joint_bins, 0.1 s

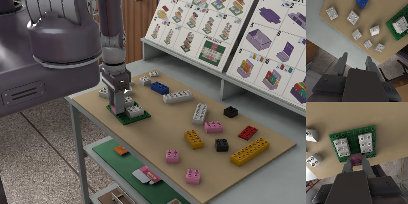R joints -44 56 33 86 3 6 50, 313 60 43, -1 0 -100, -14 -99 0, 30. L joints 11 39 39 85 0 16 -71, 429 259 121, 0 0 -100, -88 -48 0, 57. Torso joints 830. Base. Camera -222 -811 639, 53 68 -50, 79 -62 -1

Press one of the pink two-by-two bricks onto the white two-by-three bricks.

128 129 128 127 128 128 128 0 128 128 128 128 128 128 128 156 128 128 128 128
